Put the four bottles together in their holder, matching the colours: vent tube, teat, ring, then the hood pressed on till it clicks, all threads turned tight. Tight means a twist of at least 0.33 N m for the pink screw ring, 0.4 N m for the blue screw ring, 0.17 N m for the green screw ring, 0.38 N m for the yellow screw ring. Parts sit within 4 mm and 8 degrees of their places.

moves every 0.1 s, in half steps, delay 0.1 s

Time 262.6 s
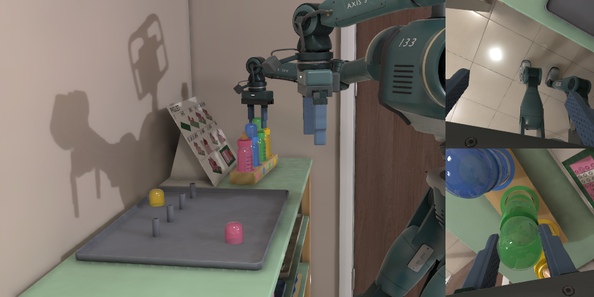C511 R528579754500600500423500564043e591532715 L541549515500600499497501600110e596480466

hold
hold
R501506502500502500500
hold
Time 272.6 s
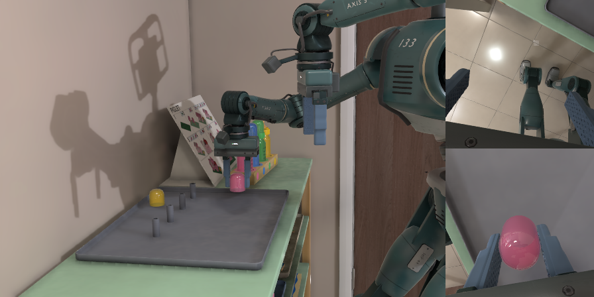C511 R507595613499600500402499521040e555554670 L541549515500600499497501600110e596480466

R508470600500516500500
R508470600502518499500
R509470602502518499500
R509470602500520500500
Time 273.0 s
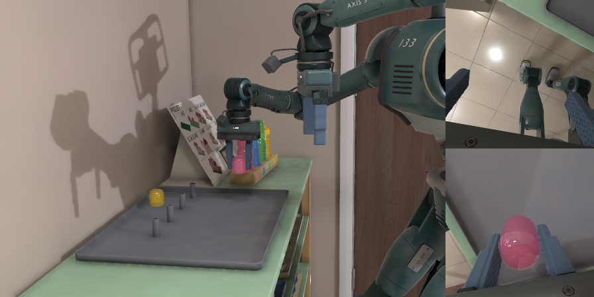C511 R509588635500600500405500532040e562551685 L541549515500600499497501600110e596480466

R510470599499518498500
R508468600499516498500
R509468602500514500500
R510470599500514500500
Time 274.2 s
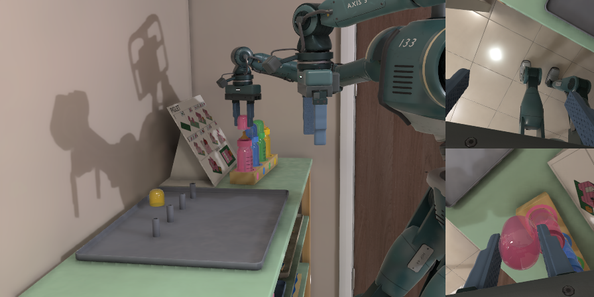C511 R514569702500600499422501562040e586534712 L541549515500600499497501600110e596480466

R505506558
R504512533500504500500
R501510513
R499504503
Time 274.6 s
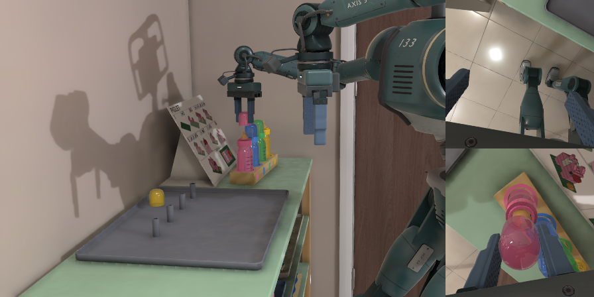C511 R515569716500600500425500567040e588532714 L541549515500600499497501600110e596480466

hold
hold
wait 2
R499500496
hold
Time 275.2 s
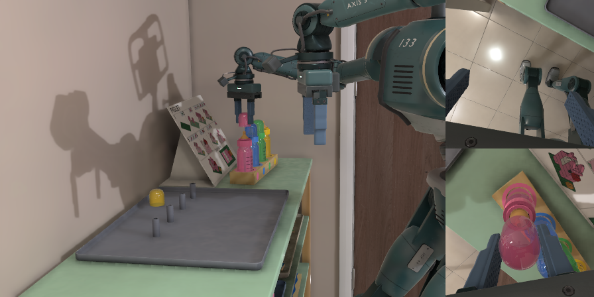C511 R515570716500600500426500567040e588532714 L541549515500600499497501600110e596480466

hold
hold
R500520500
R499540498
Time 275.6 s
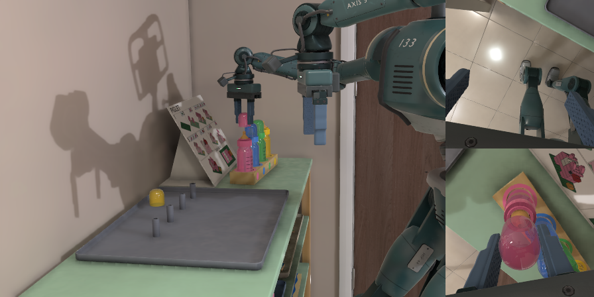C511 R515570715500600500426500567040e588532713 L541549515500600499498501600110e596480466

R500544500
R500536500
R500526500
R497516499
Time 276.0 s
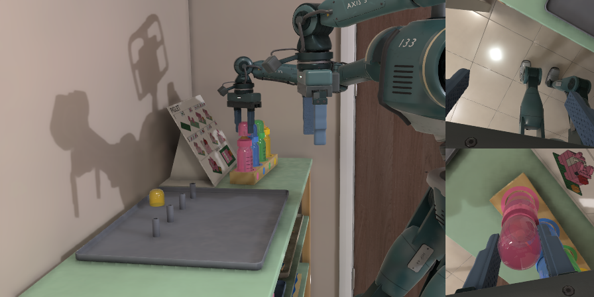C511 R515578715500600500426500567041e589534714 L541549515500600499498501600110e596480466

R497510499
hold
hold
R500498500
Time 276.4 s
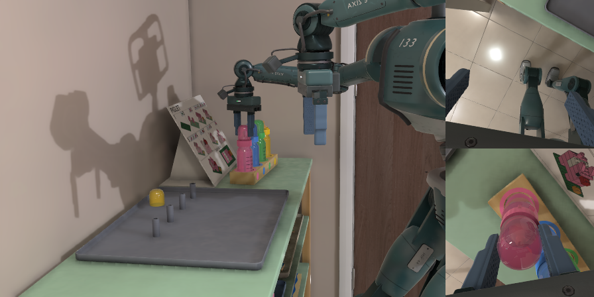C511 R515580715500600500426500567043e589535713 L541549515500600499497501600110e596480466

R500492500
R500492500
hold
R501506502
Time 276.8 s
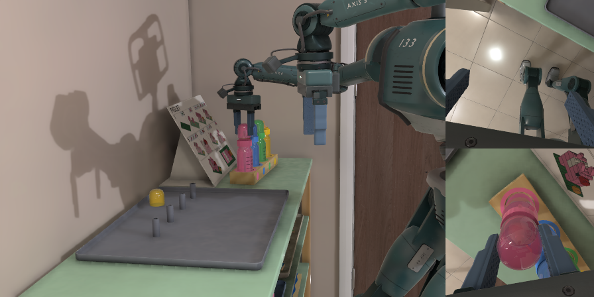C511 R515579715500600500426500567043e589535713 L541549515500600499497501600110e596480466

R501512502500500500490
hold
hold
hold
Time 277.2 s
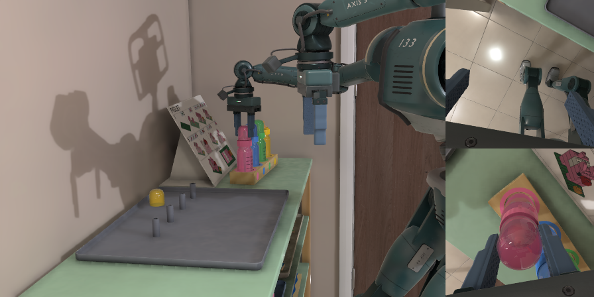C511 R515581715500600500426500567043e589535713 L541549515500600499497501600110e596480466

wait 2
R500508500
R500516500
R500520500
R500528500
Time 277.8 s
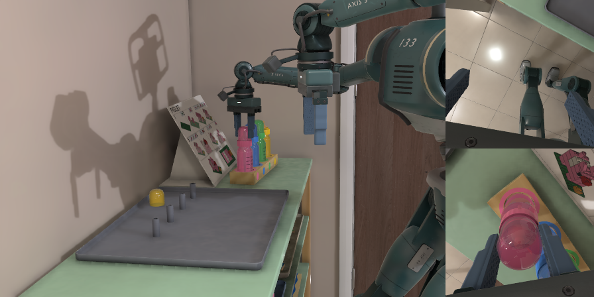C511 R515581715499600500426500567043e589535713 L541549515500600499497501600110e596480466

R500536500
R502542499
R500544500
hold
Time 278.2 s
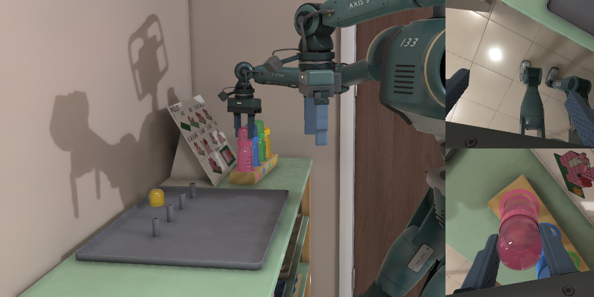C511 R515582715499600500426499567044e589535713 L541549515499600500497500600110e596480466

hold
hold
R503520501
R501504502501500497516
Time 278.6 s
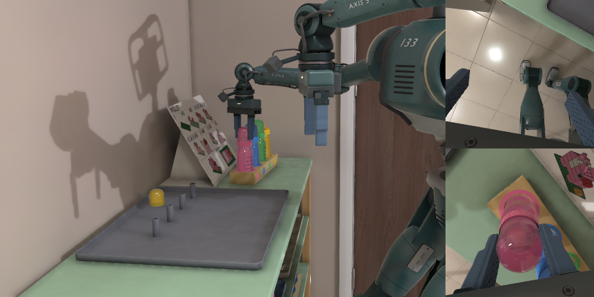C511 R515582715499600499426499567043e589536713 L541549515500600500497500600110e596480466

R501502502
hold
R502496499
R500494500
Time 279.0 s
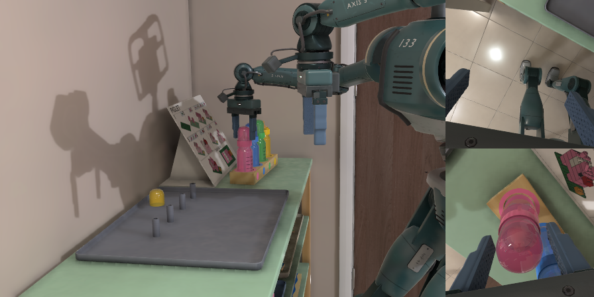C511 R515583715500600500426500567059e589536713 L541549515500600499497501600110e596480466

R500474500
R497450499500496500500
R485430489500482500500
R468430478500460500500
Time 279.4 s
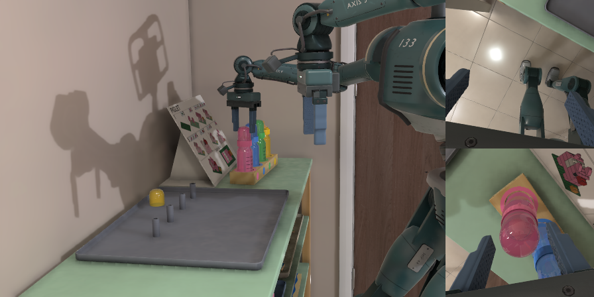C511 R514575715500600500424500565059e589534713 L541548515500600499497501600110e596480466

R445462463500432500500
R430504452502412499500
R433544455502418499500
R443568464500432500500
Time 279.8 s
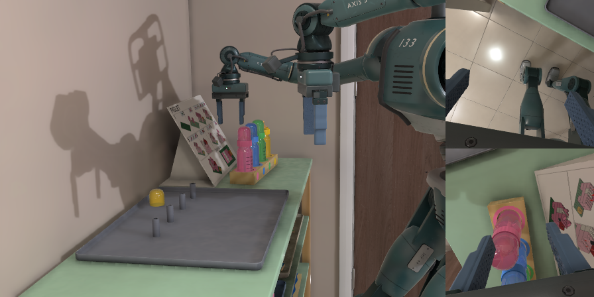C511 R502570706500600500402500518059e576533707 L541549515500600499497501600110e596480466

R458578473500448500500
R471576479501462502500
R480558486501474502500
R488538492500484500500
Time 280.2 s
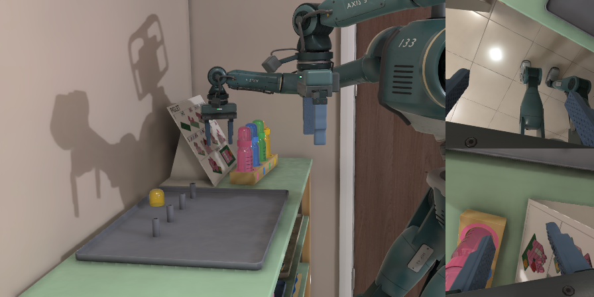C511 R494586701501600500402500481059e568537700 L541549515500600499498501600110e596480466

R494520496500492500500
hold
hold
hold
hold
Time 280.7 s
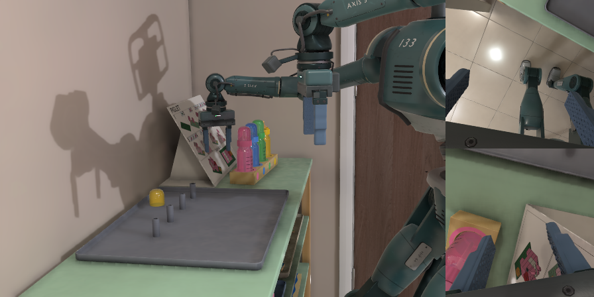C511 R492590700500600500403500476059e567539698 L541549515500600499497501600110e596480466

B500500501
B502498509
B505494524
B508489541
B511486553
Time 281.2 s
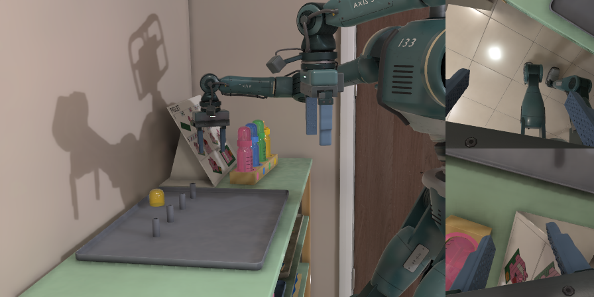C511 R486589695500600500404500472059e562539697 L543549513500600499493501600110e599480466

B513484562
B514483567
B513483566
B511485559
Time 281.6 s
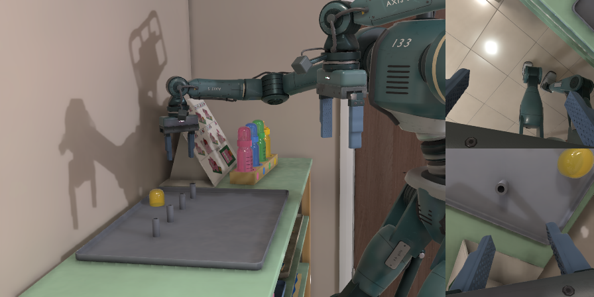C511 R461590671501600500411500454059e538539689 L553549504500600499474501596110e616480468

B510487550
B507491535
B504495519
hold
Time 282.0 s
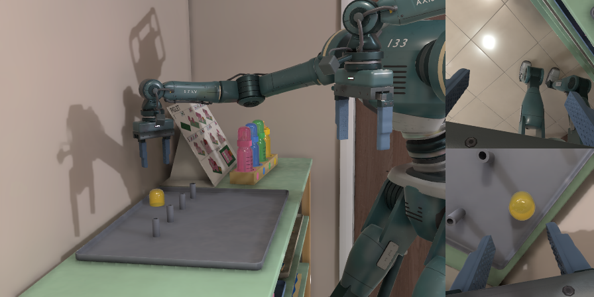C511 R447590653501600500418501442059e518539678 L560549499500600499461501592110e629480473

hold
hold
hold
hold
R500520500
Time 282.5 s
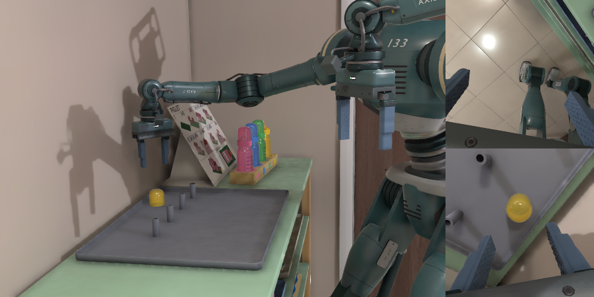C511 R447589652500600500419500442059e517539678 L561549499500600499461501592110e630480473

R501542497
R503566497
R503578497
R501580497
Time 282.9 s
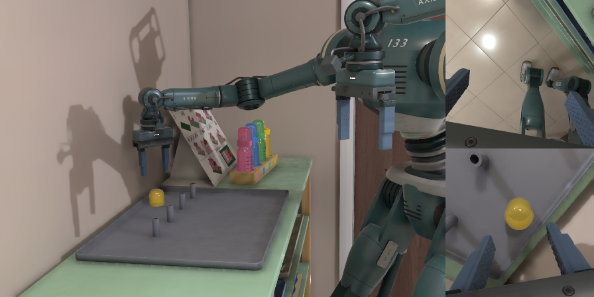C511 R447598652501600500419500442059e518542677 L561549499500600499461501592110e630480473

R501572497
R500560500
R500542500
R501520502
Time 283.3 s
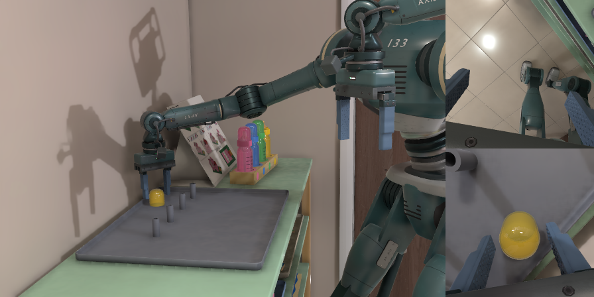C511 R448614651501600500419500442059e518547673 L561549499500600499461501592110e630480473

hold
R500500500
hold
R500500500500500500477
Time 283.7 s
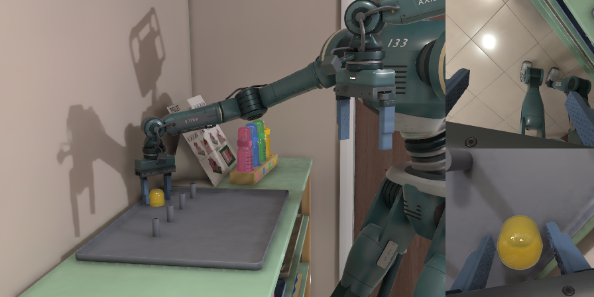C511 R448616651500600500419500442059e518548672 L561549499500600499461501592110e630480473

hold
hold
hold
hold
